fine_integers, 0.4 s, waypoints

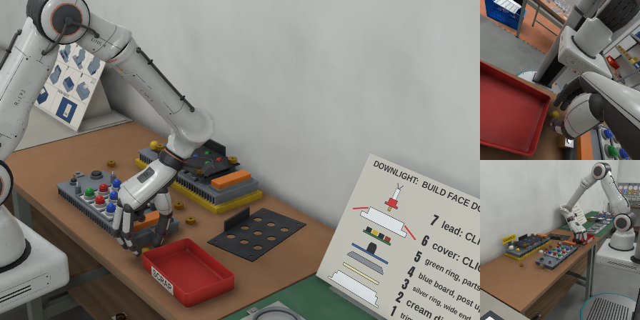R 398 -84 37, 0 -1 -100, -96 28 0, 31, tips 21 40 176, 33 92 178, 9 93 178, -14 57 94, -30 56 85. Base. Camera -459 -1275 909, 64 65 -41, 72 -69 1
39809,-8446,3666,18849,-25076,45,3082,2130,4029,17621,3337,9214,17815,893,9267,17766,-1395,5698,9385,-3042,5574,8464,0,0,0

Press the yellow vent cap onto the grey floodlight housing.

39754,-8453,2281,18864,-25092,61,2186,2131,4429,17621,3337,8714,17815,893,8767,17766,-1401,5718,9376,-2973,5588,8378,-1,9,0
